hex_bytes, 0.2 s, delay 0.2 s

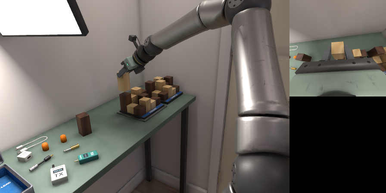R -107 258 931, -61 61 51, 63 -1 77, 39. Base. Camera 462, -2 37 93, 100 5 0

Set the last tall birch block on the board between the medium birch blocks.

7268AC8158218197E7BB9800800800
